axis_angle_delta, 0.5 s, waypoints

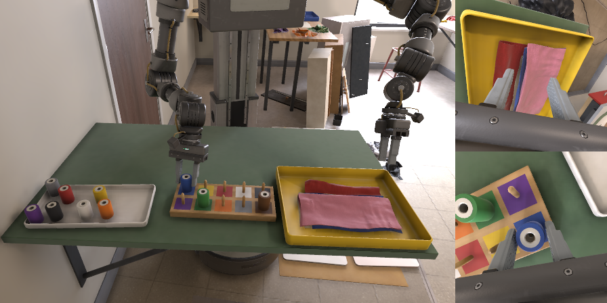R 435 -339 60, 32 -20 -93, -53 -85 0, 41. L 598 252 138, 39 -20 -90, 84 -31 44, 50. Base. Camera 1175 -445 664, -79 26 -55, 30 95 1

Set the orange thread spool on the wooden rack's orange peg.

right position: 0.0 0.0 1.7; gripper: 4.7
left position: 0.0 0.0 0.0
base: 0.0 0.0 0.0
